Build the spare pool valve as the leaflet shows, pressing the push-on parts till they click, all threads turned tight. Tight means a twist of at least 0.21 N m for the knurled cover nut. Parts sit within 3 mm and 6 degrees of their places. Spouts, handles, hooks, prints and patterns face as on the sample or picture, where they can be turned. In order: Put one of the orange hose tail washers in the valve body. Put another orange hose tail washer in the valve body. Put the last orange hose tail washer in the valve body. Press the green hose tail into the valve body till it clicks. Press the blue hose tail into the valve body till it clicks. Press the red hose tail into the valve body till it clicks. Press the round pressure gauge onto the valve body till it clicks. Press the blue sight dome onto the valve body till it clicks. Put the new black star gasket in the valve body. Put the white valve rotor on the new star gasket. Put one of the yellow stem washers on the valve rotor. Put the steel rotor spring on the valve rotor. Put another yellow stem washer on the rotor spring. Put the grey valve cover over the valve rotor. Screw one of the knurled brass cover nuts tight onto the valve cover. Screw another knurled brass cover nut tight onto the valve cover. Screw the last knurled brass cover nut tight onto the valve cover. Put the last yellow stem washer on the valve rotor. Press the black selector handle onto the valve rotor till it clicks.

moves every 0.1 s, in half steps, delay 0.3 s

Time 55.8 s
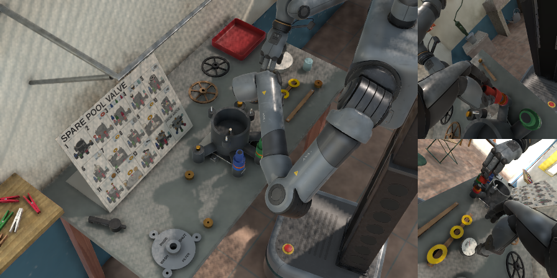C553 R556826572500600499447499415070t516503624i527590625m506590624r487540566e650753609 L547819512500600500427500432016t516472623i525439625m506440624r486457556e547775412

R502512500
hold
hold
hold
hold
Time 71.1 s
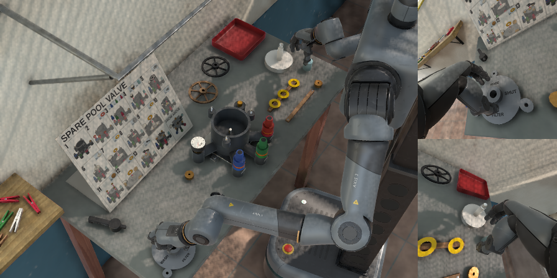C553 R584826591500600499469500595058t517509623i527584625m506584625r487540567e682767573 L472839410500600500596500471062t517492623i527414625m506414625r487460567e582773390

R515530513
R504510504502502500500
hold
hold
R500508496t500503500i500498500m500497500
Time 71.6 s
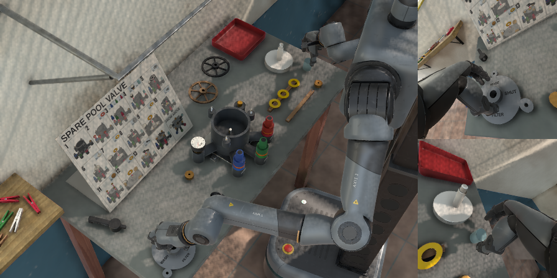C553 R592835598500600500486500599058t517509623i527584625m506584625r487540567e684767569 L472839410500600500596500471062t517492623i527414625m506414625r487460567e582773390

R501514492t500506500i500496500m500495500
R500520494i500495500m500495500
R500524496t500505500i500495500m500495500
R500520498t500504500i500495500m500495500
R500514500t500504500i500495500m500495500
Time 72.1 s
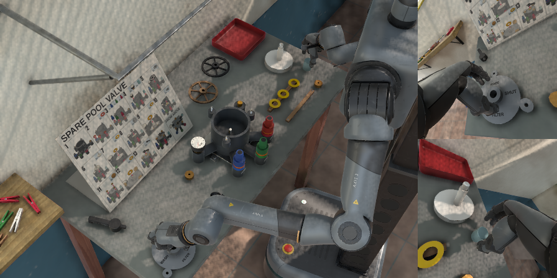C553 R592838597500600500486500599050t517514623i527581625m506580625r487540567e684768568 L472839410500600500596500471062t517492623i527414625m506414625r487460567e582773390

Rt500503500i500495500m500495500
Rt500503500i499494500m500495500
Rt500503500i499494500m500495500
Rt500504500i499494500m500495500
Rt500504500i499494500m500495500
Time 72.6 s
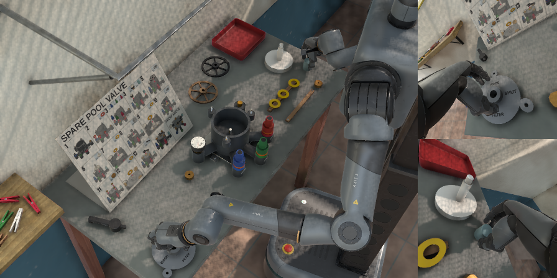C553 R592841597500600500486500599037t517519623i526573625m506572625r487540567e683769567 L472839410500600500596500471062t517492623i527414625m506414625r487460567e582773390

Rt500504500i499494500m500495500
Rt500499500i500499500m500495500
Rm500495500
Rt500502499i500497499m500499499
R500498500t501514498i499492498m500496498r500500499
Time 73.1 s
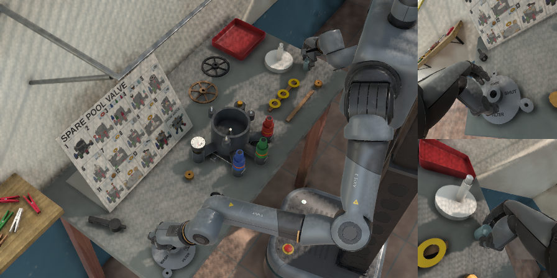C553 R592841597500600500486500599027t517522624i525566625m506565625r487540567e683769567 L472839410500600500596500471062t517492623i527414625m506414625r487460567e582773390

R498492500t502521495i499489497m500493497r500500497
R494480496t502520495i499489497
R487470489498496498500i499488497m500492497r500500497e497498510
R460468467498484500500r500500497e483508519
R434470445500472500500t502519495r500500497e467524520
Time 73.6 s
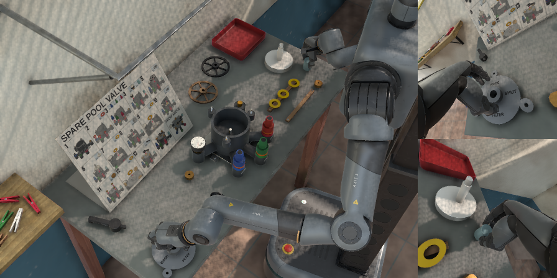C553 R592839597500600500486500599024t517524623i525565625m506563624r487540564e683769567 L472839410500600500596500471062t517492623i527414625m506414625r487460567e582773390

R422474435500468500500r500500497e455534519
R420476432500468500500e447536518
R420478432500466500500t502521495i499487496m500491496r500501497
R420478434500466500500
R420480434498468502500t502524493i499485495m500490495
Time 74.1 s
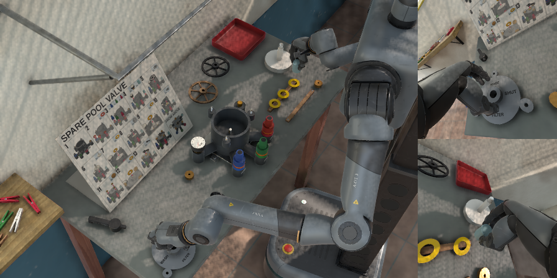C553 R577832584500600500466500594024t517524623i525565625m506563624r487540560e677773571 L472839410500600500596500471062t517492623i527414625m506414625r487460567e582773390

R420480432498468502500t502525492m500489495r500501499e429534509
R420482432500466502500t503526492i499484495e423530511
R420484432500466500500r500501499e420528504
R420484432498468500500e418524498
R420484432498468502500e418518496
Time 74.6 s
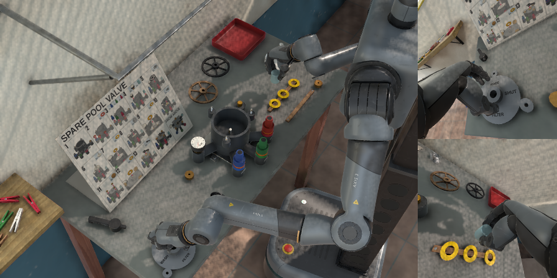C553 R553826564500600501436499577023t516524623i525565625m506563624r487542557e654785575 L472839410500600500596500471062t517492623i527414625m506414625r487460567e582773390

R420486432498468502500e418514494
R422488435500468500500 L500500500
R436494445500472500500
R453500461498480502500
R475500480498490502500
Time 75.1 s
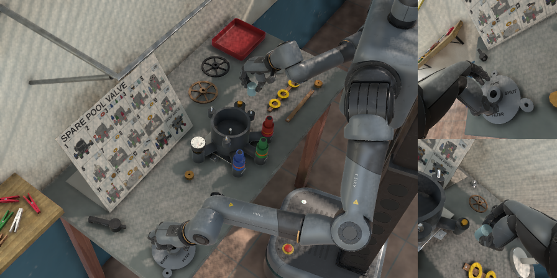C553 R533823547500600500417500556023t516524623i525565625m506563624r486542557e636790574 L472839410500600500596500471062t517492623i527414625m506414625r487460567e582773390

hold
hold
hold
hold
hold
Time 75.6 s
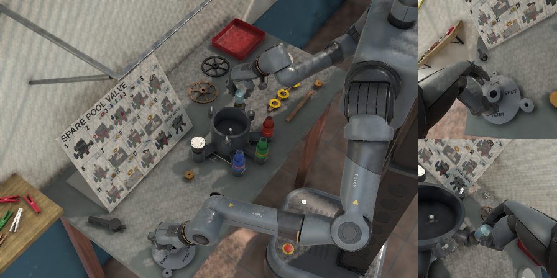C553 R524822540500600500411500545023t516524623i525565625m506563624r486542557e625791572 L472839410500600500596500471062t517492623i527414625m506414625r487460567e582773390

R502502500496500504500
R506506502494500506500
R506510502496500504500
R502512502
R500516500
R500516500
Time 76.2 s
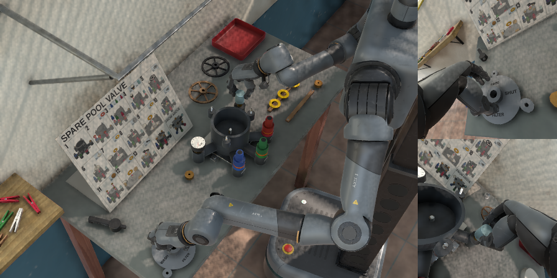C553 R525823540497600497411499545023t516524623i525565625m506563624r486542557e627791573 L472839410500600500596500471062t517492623i527414625m506414625r487460567e582773390

R500514500
R500510500
hold
hold
R500500500
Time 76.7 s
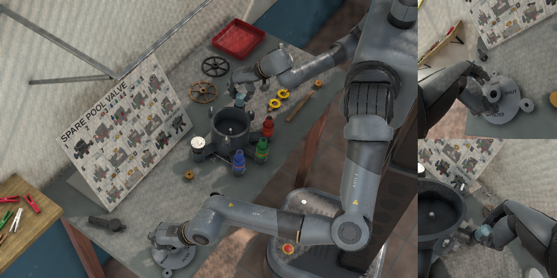C553 R525827540497600497411499546023t516524623i525565625m506563624r486542557e628791573 L472839410500600500596500471062t517492623i527414625m506414625r487460567e582773390

hold
Rt505531489i498481493m500487495
R500506500t507545479i498474489m500480490
R500512500t507546477i498473488m500479489
R500516500t507547476i498471487m500477488
R500524500r500501500
R500530500
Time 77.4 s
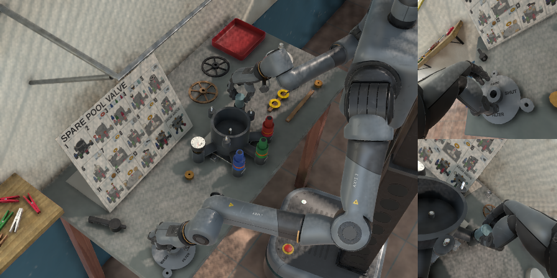C553 R525828540497600497411499546022t516525623i525565625m506563624r486542557e628791573 L472839410500600500596500471062t517492623i527414625m506414625r487460567e582773390

R500534500i498472488
R500536502
hold
hold
R500520502t507545479i498474489m500478489e500498506
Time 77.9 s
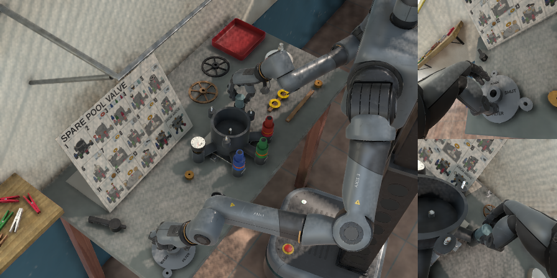C553 R525829540495600497411497546022t516525623i525564625m506563624r486543557e629791572 L473838410500600500596500471062t517492623i527414625m506414625r487460567e582773390

R500508502t507543481i498475490m500479490
R500500502t506542482
R500494500t506541482i498476491m500480490
R500494500t506541483
R500494500t506540483i498477491
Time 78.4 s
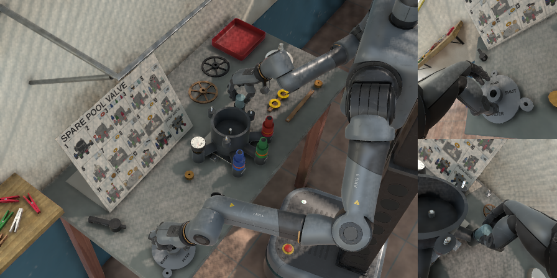C553 R525828540496600497411498545022t516525623i525564625m506562624r486543557e628791573 L473839410500600500596500471062t517492623i527414625m506414625r487460567e582773390

Rt506540484m500481491
R500494500
Rt504531490i499482494m500485493
R500498500t501511498i500494499m500495498
R500500500t500500499i500501500m500501500
R500502500t500499500i500501500
Rt500499500i500502500m500502500
Rt500499500i500502500m500502500
